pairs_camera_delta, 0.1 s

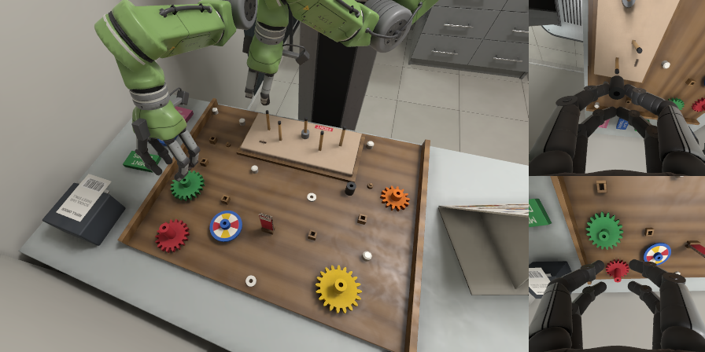R -194 -19 558, 0 73 68, 93 25 -26, 34, tips 18 -25 146, 18 25 146, -18 24 146, -18 -24 146. L -15 -206 653, -17 50 85, -18 83 -52, 16, tips 18 15 146, 18 -16 146, -18 -7 143, -18 6 143. Base. Camera 596, -9 -54 -84

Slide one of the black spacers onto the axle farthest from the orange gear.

R: position x=+0 y=+0 z=+0 thumb thumb_x=+0 thumb_y=+0 thumb_z=+0 index index_x=+0 index_y=+0 index_z=+0 middle middle_x=+0 middle_y=+1 middle_z=+0 ring ring_x=+0 ring_y=+0 ring_z=+0 | L: position x=+3 y=+9 z=+14 rotation rx=+0.4 ry=-0.3 rz=+0.1 grip=-15 thumb thumb_x=+0 thumb_y=-9 thumb_z=-3 index index_x=+0 index_y=+12 index_z=-5 middle middle_x=+0 middle_y=+4 middle_z=-2 ring ring_x=+0 ring_y=-4 ring_z=-2 | base forward=+0 left=+0 turn_left=+0.0
